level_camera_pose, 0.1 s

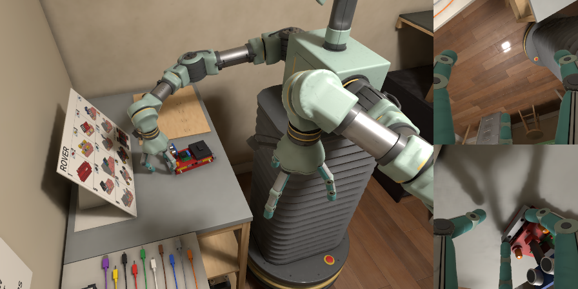R -214 792 783, 12 99 6, 89 -13 44, 65, tips 0 -41 147, 35 20 147, -35 20 147. L 149 512 424, 0 100 0, -28 0 96, 142, tips 0 82 147, 71 -41 147, -71 -41 147. Base. Camera 825, -2 67 74, 100 2 0
R447698446512599506589487544065t500500500i500500500m500500500 L537628356500600500472500596142t500500500i500500500m500500500 B500500500

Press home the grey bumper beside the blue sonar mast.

R446699446512599506589487544065 L537628356500600500471500596142
